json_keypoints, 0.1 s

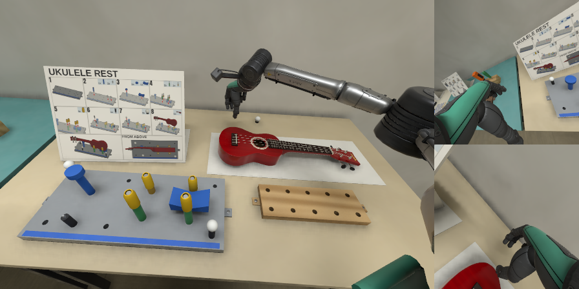R 645 -289 125, 0 -1 -100, 99 -11 0, 48, tips 14 15 124, 23 78 126, 6 78 126, -10 41 66, -21 39 59. L 448 418 325, 0 -1 -100, -100 0 0, 96, tips 15 12 123, 21 -106 124, 4 -106 125, -13 -107 122, -28 -104 102. Base. Head -20 36. Camera 139 -31 473, 68 -27 -68, -34 -94 4
{"right": {"points": [645.3, -287.7, 244.9, 611.0, -284.8, 125.0, 678.4, -292.3, 124.7], "thumb": [14.5, 15.2, 124.5], "index": [23.3, 78.2, 125.9], "middle": [6.4, 77.7, 125.7], "ring": [-9.7, 40.6, 65.7], "little": [-21.1, 39.0, 59.5]}, "left": {"points": [448.1, 418.4, 445.3, 389.9, 417.9, 325.4, 505.9, 417.7, 325.3], "thumb": [15.1, 12.0, 123.1], "index": [21.1, -105.7, 124.2], "middle": [4.0, -106.2, 125.3], "ring": [-12.5, -106.9, 121.5], "little": [-28.1, -104.4, 102.2]}, "base": [0.0, 0.0, 0.000], "head": [-0.347, 0.627]}

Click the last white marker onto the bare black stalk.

{"right": {"points": [645.4, -286.9, 245.0, 611.1, -284.1, 125.2, 678.4, -291.6, 124.9], "thumb": [14.4, 15.0, 124.5], "index": [23.3, 78.3, 125.9], "middle": [6.5, 77.8, 125.7], "ring": [-9.8, 40.7, 65.7], "little": [-20.8, 38.9, 59.5]}, "left": {"points": [448.2, 419.8, 444.8, 390.1, 419.1, 324.9, 506.1, 418.9, 324.7]}, "base": [0.0, -0.1, 0.000]}
